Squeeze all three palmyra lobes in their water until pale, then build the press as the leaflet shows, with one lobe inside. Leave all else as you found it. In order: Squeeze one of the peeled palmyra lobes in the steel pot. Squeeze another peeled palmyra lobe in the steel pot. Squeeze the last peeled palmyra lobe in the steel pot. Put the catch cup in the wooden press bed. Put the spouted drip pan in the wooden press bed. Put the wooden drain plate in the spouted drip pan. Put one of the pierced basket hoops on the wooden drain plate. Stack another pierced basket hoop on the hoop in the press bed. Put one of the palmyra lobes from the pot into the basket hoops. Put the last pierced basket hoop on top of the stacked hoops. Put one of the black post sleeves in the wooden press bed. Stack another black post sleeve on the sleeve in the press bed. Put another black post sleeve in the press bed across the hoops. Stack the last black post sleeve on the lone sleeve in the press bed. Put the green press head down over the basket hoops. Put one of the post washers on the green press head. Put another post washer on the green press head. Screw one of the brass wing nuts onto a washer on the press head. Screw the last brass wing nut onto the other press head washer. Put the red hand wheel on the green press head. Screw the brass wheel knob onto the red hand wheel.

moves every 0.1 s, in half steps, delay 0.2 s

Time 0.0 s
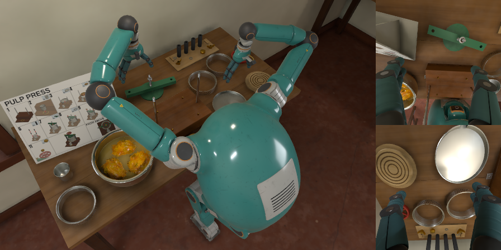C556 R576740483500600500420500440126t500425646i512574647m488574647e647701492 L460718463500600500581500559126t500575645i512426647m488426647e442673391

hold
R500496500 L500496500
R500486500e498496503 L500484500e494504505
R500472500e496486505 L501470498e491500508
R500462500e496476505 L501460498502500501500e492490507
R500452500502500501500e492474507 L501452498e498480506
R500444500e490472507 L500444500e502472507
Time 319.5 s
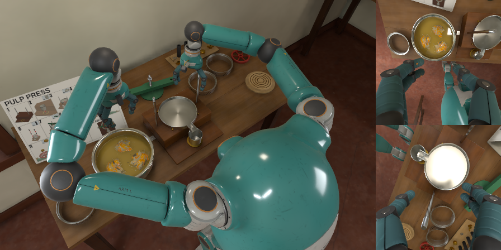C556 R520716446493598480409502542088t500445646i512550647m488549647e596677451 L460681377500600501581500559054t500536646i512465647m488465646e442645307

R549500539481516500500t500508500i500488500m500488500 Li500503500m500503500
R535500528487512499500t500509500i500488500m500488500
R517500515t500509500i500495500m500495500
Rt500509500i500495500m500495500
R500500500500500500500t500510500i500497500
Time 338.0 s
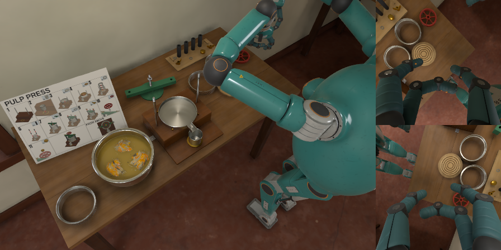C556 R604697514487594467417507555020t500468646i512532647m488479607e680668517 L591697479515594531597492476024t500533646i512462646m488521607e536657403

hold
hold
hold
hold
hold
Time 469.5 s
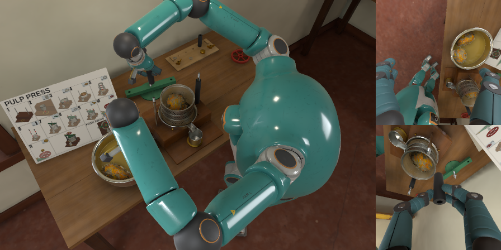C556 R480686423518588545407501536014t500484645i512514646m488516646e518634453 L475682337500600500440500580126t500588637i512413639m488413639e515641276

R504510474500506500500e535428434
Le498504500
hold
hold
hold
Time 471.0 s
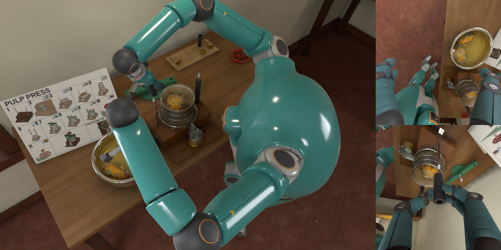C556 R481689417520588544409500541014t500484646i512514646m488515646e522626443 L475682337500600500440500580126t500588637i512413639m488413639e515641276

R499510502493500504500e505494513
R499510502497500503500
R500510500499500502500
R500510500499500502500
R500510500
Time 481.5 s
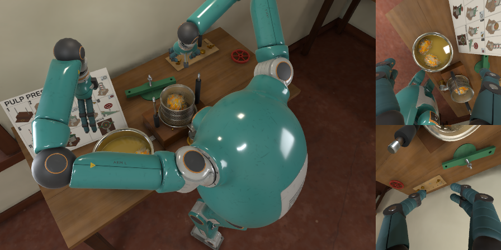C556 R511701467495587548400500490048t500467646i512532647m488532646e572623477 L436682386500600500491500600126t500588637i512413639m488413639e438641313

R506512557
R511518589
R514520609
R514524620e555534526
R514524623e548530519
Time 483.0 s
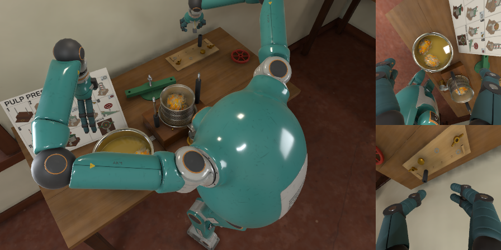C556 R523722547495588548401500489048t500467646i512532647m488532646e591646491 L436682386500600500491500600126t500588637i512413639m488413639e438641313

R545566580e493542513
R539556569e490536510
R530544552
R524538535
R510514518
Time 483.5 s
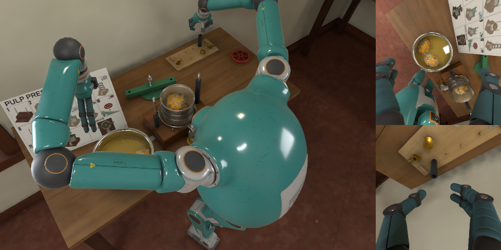C556 R535739567495588548401500489048t500467646i512532647m488532646e589656495 L436682386500600500491500600126t500588637i512413639m488413639e438641313

hold
hold
hold
hold
hold
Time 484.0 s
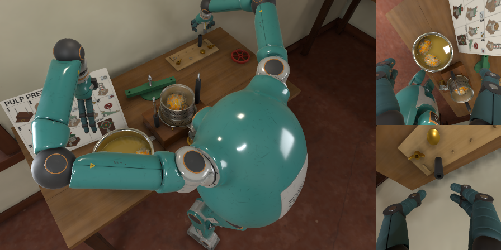C556 R536741569495587548401500489048t500467646i512532647m488532646e588657495 L436682386500600500491500600126t500588637i512413639m488413639e438641313

R496528501t500502500i500498500m500499500
R494556503t500507499i500495499m500496500
R496568501t500502499i500498499m500499500
R497560503t500507498i500494499m500494499
R499550501t500499500i500501500m500499500
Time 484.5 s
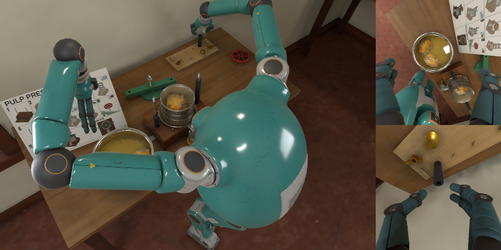C556 R535750569495588548401500489041t500471645i512529646m488529646e585663496 L436682386500600500491500600126t500588637i512413639m488413639e438641313

R500536500t500499501i500501501
R500518500
hold
Rm500501500
hold
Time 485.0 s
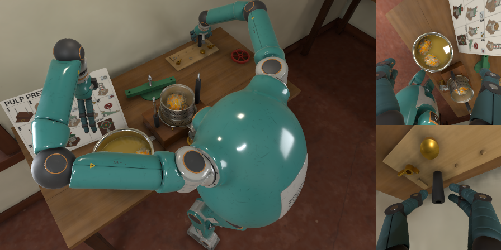C556 R535758570495587548401500489042t500470646i512529647m488528646e583667496 L436682386500600500491500600126t500588637i512413639m488413639e438641313

Rt500504500i500495500m500496500
Rt500505500i500494500
Rt500505500
Rt500505500i500494500m500496500
Rt500505500i500494500m500496501
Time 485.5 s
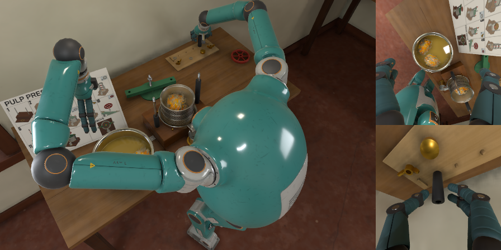C556 R535758570495587548401500489034t500474646i512525647m488525646e583667496 L436682386500600500491500600126t500588637i512413639m488413639e438641313

Rt500505500i500494500m500496501
Rt500505500i500494500m500495500
Rt500505500i500494500m500494500
Rt500505500i500494500m500494500
Rt500501500i500499500m500494500
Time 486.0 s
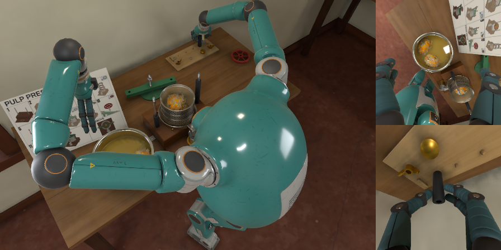C556 R535758570495587548401500489020t500481646i512517647m488519647e583667496 L436682386500600500491500600126t500588637i512413639m488413639e438641313

Ri500499499m500494499
Rt500504499i500496499m500497499
Rt500510497i500492498m500496498
Rt500511496i500492498m500496498
Rt500511496i500492497m500494498
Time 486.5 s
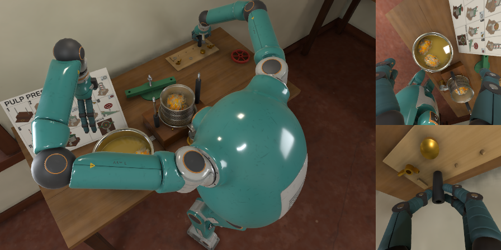C556 R535758570495587548401500489016t500482646i512515647m488515647e583667496 L436682386500600500491500600126t500588637i512413639m488413639e438641313

Ri500491497m500493497
hold
hold
R500474500e504480499
R499442499e513462496
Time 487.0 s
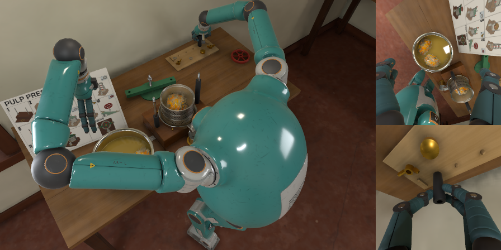C556 R535758569495587548401500489015t500483646i512515647m488515647e583667496 L436682386500600500491500600126t500588637i512413639m488413639e438641313

R494410494t500510496m500492498e524450493
R489388489499498501500e525444491
R477386478494488497500
R463382472493476493500t500511496i500491497m500491497
R457388466491472492500t500512495i500490496m500491496
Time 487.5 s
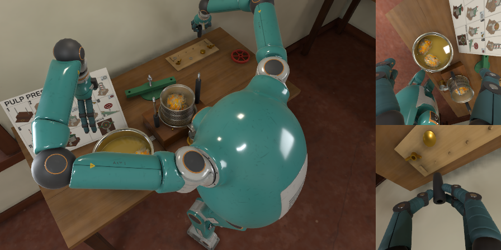C556 R532734567493588547401500485014t500484645i512514647m488515647e588654494 L436682386500600500491500600126t500588637i512413639m488413639e438641313

R456388465491474494500m500490496
R457390464491476494500t500513495i500489496e487458487
R456392459491474492500
R453398448491468492500
R450414434490464493500t500511496i500491497m500492497
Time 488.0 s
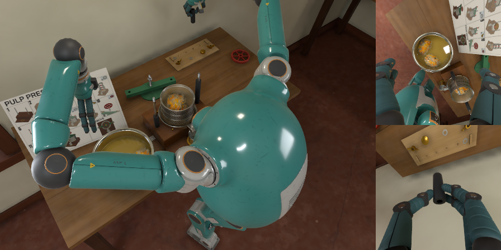C556 R520704557489592538408505461014t500484645i512514647m488515647e587644491 L436682386500600500491500600126t500588637i512413639m488413639e438641313

R451432416491462494500
R452452400490460496500e498472487
R455474392490458496500e506478489
R458490386491458497500e504484493
R459496384491458497500t500512495i500490496m500491496
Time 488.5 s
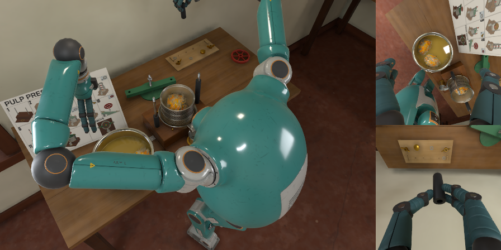C556 R507689533482595525428505431014t500484645i512514647m488515647e586637488 L436682386500600500491500600126t500588637i512413639m488413639e438642313

R459502384491456497500t500513495m500490496
R459500384493456501500
R459502384493456501500t500511496i500491497m500492498e491490494
R462500384494458503500t500510496i500492497m500493498e486490494
R461498383493460504500t500509497e482488493
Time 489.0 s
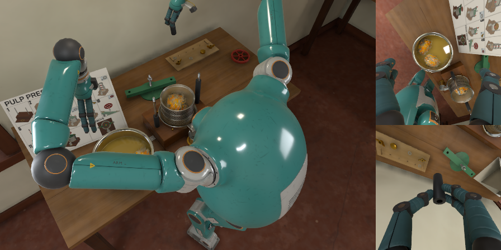C556 R497688502476597510461500408014t500484645i512514647m488515646e585635487 L436682386500600500491500600126t500588637i512413639m488413639e438641313

R465502382493462504500t500510496e476490493
R468498382494462506500m500492497
R476502381497458509500t500511496i500491497m500491497
R480498377497452514500t500512495i500491496
R486500377499450516500i500490496m500490496e486494494
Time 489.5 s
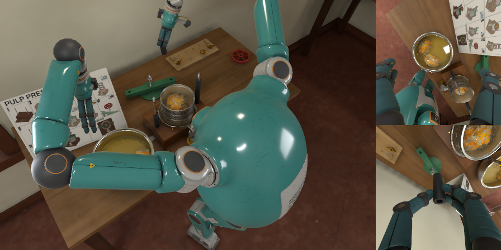C556 R488688469470595496498495400014t500484645i512514647m488515647e579632485 L436682386500600500491500600126t500588637i512413639m488413639e438641313

R488500378499452516500t500513495e480490492
R489500377499456516500e472494492
R488500378497458514500e465494490
R489502388499462513500
R491498401499466513500t500511496i500491497m500492497
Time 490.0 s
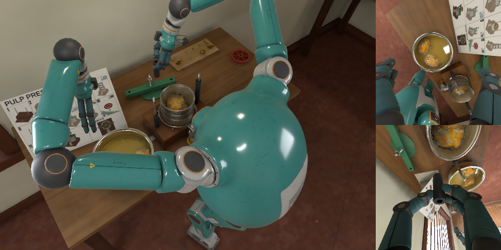C556 R484688436462591481540497408014t500484645i512514647m488515646e572631483 L436682386500600500491500600126t500588637i512413639m488413639e438641313

R494500424497474509500t500510496i500492497m500493497
R495500448497480506500t500509497m500493498
R498500473
hold
hold
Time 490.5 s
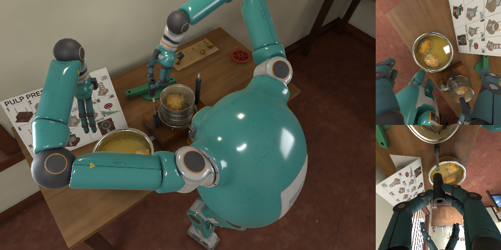C556 R483688418461588471559500419014t500483645i512514647m488515647e564630481 L436682386500600500491500600126t500588637i512413639m488413639e438641313

R500500500500500500500
R499502501
R499504501501500496500
R499508504503500491500
R499510504504500490500e487492490
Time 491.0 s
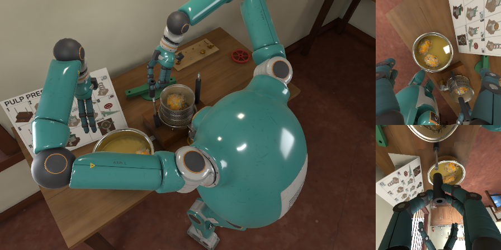C556 R483689418462588472559499419014t500483646i512514647m488515647e563631480 L436682386500600500491500600126t500588637i512413639m488413639e438641313

R499510504503500491500
R499510501503500491500
R500512503503500491500
R500512503
R499510501
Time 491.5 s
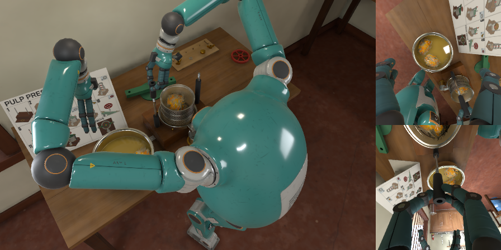C556 R483692419470592474559497419014t500483646i512514647m488515647e560630479 L436682386500600500491500600126t500588637i512413639m488413639e438641313

R500510500
R500512500
R500512500
R500510500
R500506500
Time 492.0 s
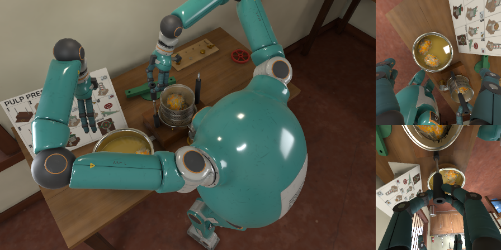C556 R482695419470592474559497419014t500483646i512514647m488515647e559631479 L436682386500600500491500600126t500588637i512413639m488413639e438641313

hold
hold
R500520500i500493497
R500544500
R500564500e484520504
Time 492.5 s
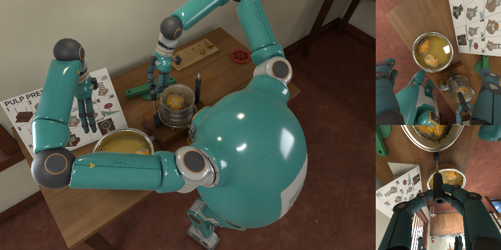C556 R482697419470592474559497419014t500483646i512514647m488515647e558632479 L436682386500600500491500600126t500588637i512413639m488413639e438641313

R499572501e483518503
R499572501
R500568500
R499552501t500511496i500492498m500491497
R501542501t500509496i500493498m500492497
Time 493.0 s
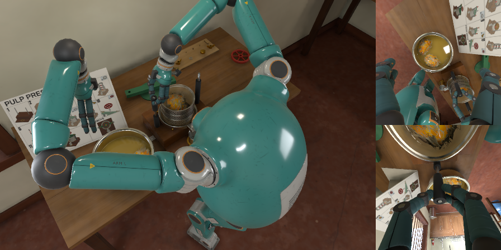C556 R482715419470592474559496420014t500484646i512514647m488515647e554638481 L436682386500600500491500600126t500588637i512413639m488413639e438642313

R500530500
R500524500
R499514501
hold
Rt500510497
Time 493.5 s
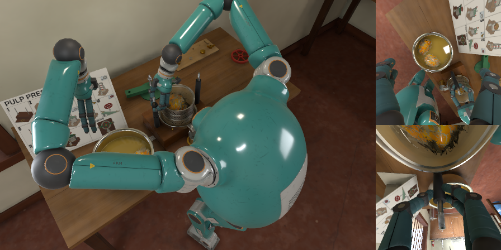C556 R482723419470592474559496420014t500484645i512514647m488515647e551642481 L436682386500600500491500600126t500588637i512413639m488413639e438642313

Rt500511496i500491497m500491496
Rt500509497i500493498m500493497
Rt500503499i500498499m500497499
R501500501t500499500i500501500m500501500
Rt500497500i500502500m500502500
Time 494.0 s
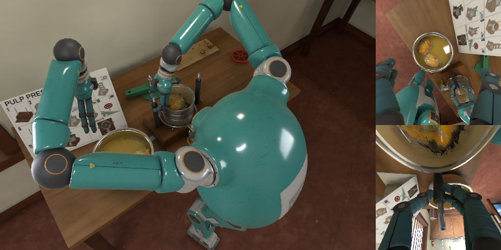C556 R482723419470592474559496420014t500484645i512514647m488516647e551642481 L436682386500600500491500600126t500588637i512413639m488413639e438642313

Rt500496500i500503500m500503500
Rt500496500i500504500m500504500
Rt500489500i500514500m500512500
Rt500491500i500511500m500510500
Rm500507500
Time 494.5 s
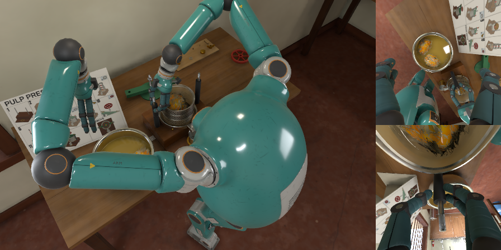C556 R483723419470592474559496419026t500478646i512520647m488521647e551642482 L436682386500600500491500600126t500588637i512413639m488413639e438642313

hold
hold
hold
R500496500
R506482506e513484498
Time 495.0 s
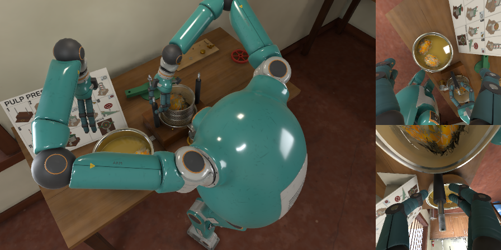C556 R483723419470592474559496420040t500471646i512528647m488528647e551642482 L436682386500600500491500600126t500588637i512413639m488413639e438642313

R511464511
R516452513
R517448514
R516454513
R513466510
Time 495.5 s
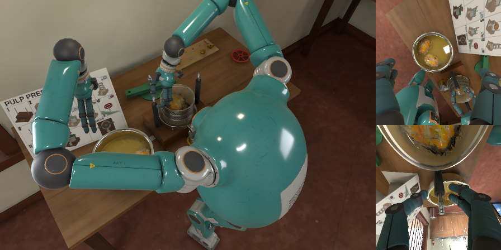C556 R486713422470592474559496419040t500471646i512528647m488528647e558638483 L436682386500600500491500600126t500588637i512413639m488413639e438642313

R506484506
hold
hold
R500500500
R503500503t500496500i500504500m500504500
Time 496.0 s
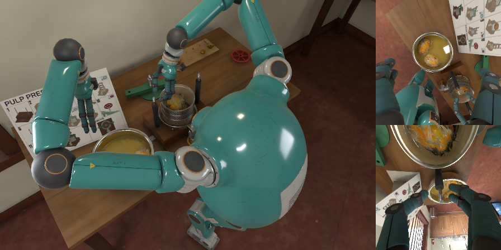C556 R487709423470592474559496419040t500471646i512528647m488528647e561637483 L436682386500600500491500600126t500588637i512413639m488413639e438642313

R516500515501502496500t500488500i500512500m500512500
R530500535504504493500e531494508
R536500563506506489500e544498512
R533500586508508486500e548504514
R508508600510510484500e524510512
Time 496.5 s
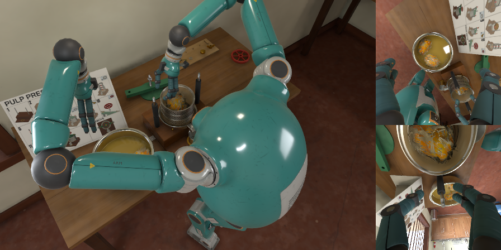C556 R492708430474594477557496418061t500460646i512539647m488539647e568636485 L436682386500600500491500600126t500588637i512413639m488413639e438641313

R481514602508510486500e497514506
R460530595508510486500e469518500
R453550588511510483500e445524496
R450558580513510484500e439526494
R450566580513510487500e436538494
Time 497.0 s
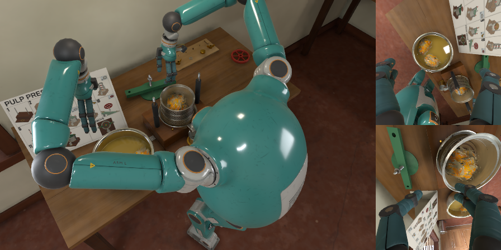C556 R487715456486598487549495413064t500459646i512540647m488540647e565640486 L436682386500600500491500600126t500588637i512413639m488413639e438641313

R448562578511510489500e439540491
R450558577510508490500e438540486
R457558567507508490500e440546486
R462550558508508491500e449540484
R471534544508506494500
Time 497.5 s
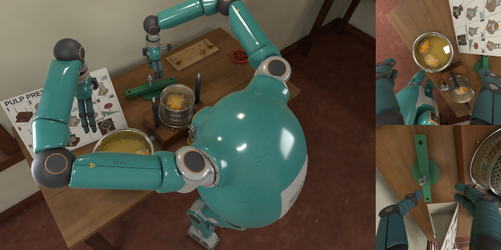C556 R475732477497600496541497409064t500459646i512540647m488540647e548652484 L436682386500600500491500600126t500588637i512413639m488413639e438642313

R481526531
R490514516501502499500
hold
hold
hold
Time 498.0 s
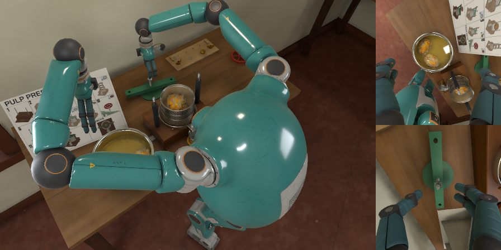C556 R470737485500600499538499408064t500459646i512540647m488540647e542657481 L436682386500600500491500600126t500588637i512413639m488413639e438641313

R497526500t500501500i500499500m500499500
R497556500503498500500t500505499i500496499m500496499
R497584500t500503500i500497500m500497500e483542497
R497592500t500504500i500497500m500497500e482546496
R499582499t500508499i500493499m500493499e486546494
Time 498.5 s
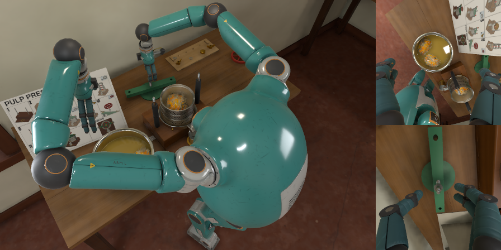C556 R470747485500600501539501408058t500462645i512537646m488537646e540663481 L436682386500600500491500600126t500588637i512413639m488413639e438641313

R500562500t500502500i500498500m500498500e490538496
R500544500t500507499i500494499m500494499e493528496
R503536500t500497501i500501501m500502501e494524497
R497516500e497510497
hold
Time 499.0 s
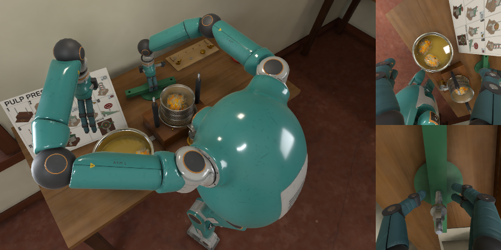C556 R470763484500600501539501408047t500468645i512532646m488532646e537673480 L436682386500600500491500600126t500588637i512413639m488413639e438641313

Rm500501500
hold
hold
hold
Rt500505500i500494500m500495500
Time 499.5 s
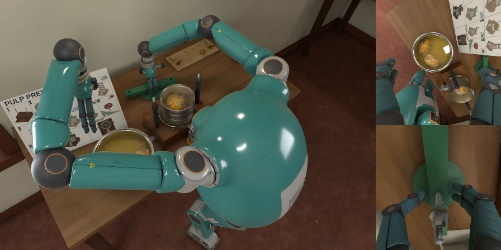C556 R469764484500600501539501408053t500464646i512534647m488535647e537673479 L436682386500600500491500600126t500588637i512413639m488413639e438641313

hold
Rt500505500m500495500
Rt500506500i500494500m500495500
Rt500506500i500494500m500495500
Rt500506500i500494500m500494500
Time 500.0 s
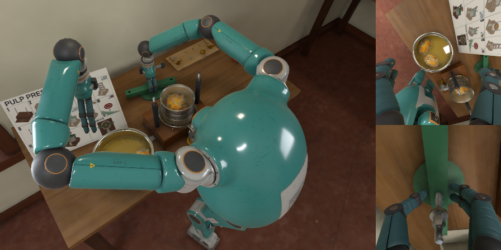C556 R469764484500600501539501408042t500470646i512528647m488530647e537673479 L436682386500600500491500600126t500588637i512413639m488413639e438641313

Rt500506500i500494500m500494500
Rt500506500i500498500m500495500
Rt500503500i500499499m500498500
Rt500511496i500490496m500492497
Rt500521491i500481493m500483494
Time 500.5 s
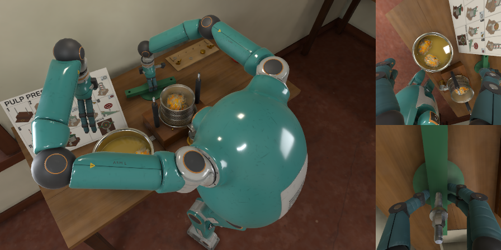C556 R469764484500600501539501408031t500476646i512524648m488524647e537673479 L436682386500600500491500600126t500588637i512413639m488413639e438641313

Rt500529486i500475491m500477491
R500500500
hold
hold
R500472500
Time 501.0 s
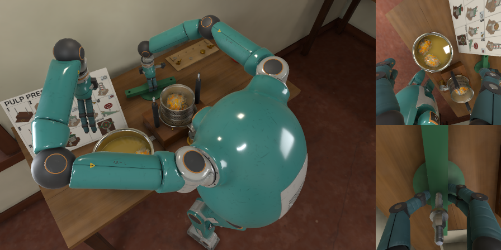C556 R469764484500600501539501408028t500478645i512523646m488523646e537673479 L436682386500600500491500600126t500588637i512413639m488413639e438641313

R503444497500498500500
R507410493
R518388484500496503500e533426515
R527388479500494500500e537422511
R532396476500492500500e538430510
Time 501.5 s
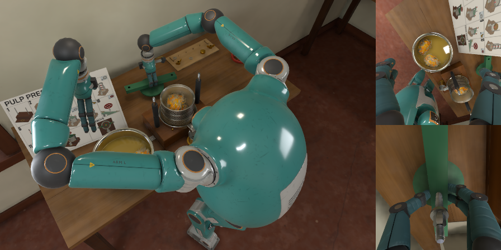C556 R472749483500600501540501409028t500478645i512523647m488523646e541663482 L436682386500600500491500600126t500588637i512413639m488413639e438641313

R534402474500492500500e540438508
R535402476500492500500e541438504
R538402473499492499500e541442501
R539402471499490499500e542448500
R542408468500490500500e548452500
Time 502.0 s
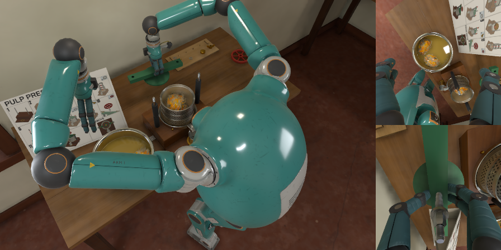C556 R481724476500600501547501412028t500478645i512523647m488523646e553646484 L436682386500600500491500600126t500588637i512413639m488413639e438641313

R545410466500490500500e548452497
R552418461500490500500e547458498
R555422458500492500500e554462497
R559428457499492499500e551468497
R558432458499492499500e549466492
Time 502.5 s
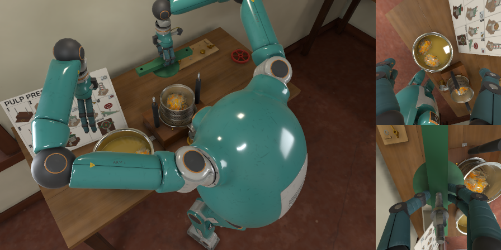C556 R494703467500600501554501416028t500478645i512523647m488523646e566634484 L436682386500600500491500600126t500588637i512413639m488413639e438641313

R548450466500494500500e540476494
R534464474500496500500e528486497
R517480486e513494498
R504488496e504496499
Re500496497
